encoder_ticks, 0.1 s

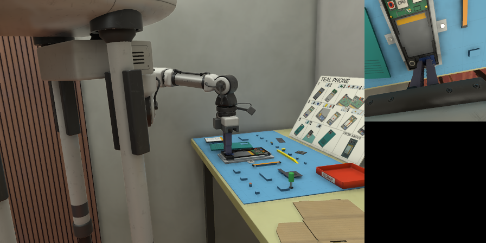R joints -55 101 88 137 -99 -83 -45, 560 -81 39, 0 0 -100, -60 -80 0, 7. Torso joints 599. Base. Camera -228 -652 346, 69 69 -20, 70 -72 -6
1425,3201,3047,3601,917,1100,1539,7,599,0,0,2048

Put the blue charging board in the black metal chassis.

1427,3201,3050,3610,932,1103,1550,7,599,0,0,2048
